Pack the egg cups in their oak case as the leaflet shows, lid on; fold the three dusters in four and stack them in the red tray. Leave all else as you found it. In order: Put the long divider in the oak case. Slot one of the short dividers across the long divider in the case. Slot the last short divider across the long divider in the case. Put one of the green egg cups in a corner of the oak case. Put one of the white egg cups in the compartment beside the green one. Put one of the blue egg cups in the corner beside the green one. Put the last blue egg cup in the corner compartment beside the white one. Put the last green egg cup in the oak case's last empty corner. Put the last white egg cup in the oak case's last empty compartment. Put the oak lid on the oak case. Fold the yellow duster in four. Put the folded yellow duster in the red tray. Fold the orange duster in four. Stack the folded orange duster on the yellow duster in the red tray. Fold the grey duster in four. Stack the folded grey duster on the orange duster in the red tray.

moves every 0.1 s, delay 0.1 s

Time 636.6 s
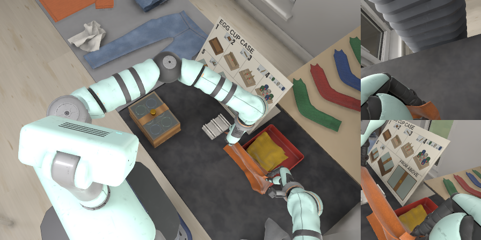C564 R579757318455588516541504591000t509535605i517540605m503545608e571699221 L548757357501591542534460585000t510462602i518457605m503453605e494685380

R489512493498499497500 L489512494497498497500
R488511492498499497500 L488511493497498497500
R488511491498500497500 L487511492498499498500
R487511491498500497500 L486511492498499498500
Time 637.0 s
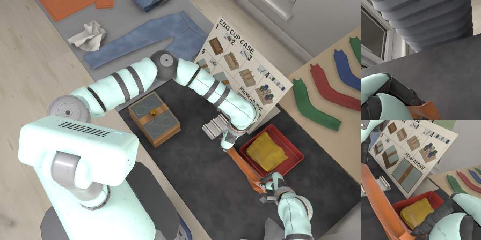C564 R575762316458590514540504591000t509535605i517540605m503545608e571699219 L545762354503592539531462587000t510462602i518456605m503453605e491687383

R486511491498499497500 L486511492497498497500
R487511491498499498500 L486511492497498497500
R487510491498499498500 L486512493497498498500e494506506
R487510491498500497500 L487512493497499498500
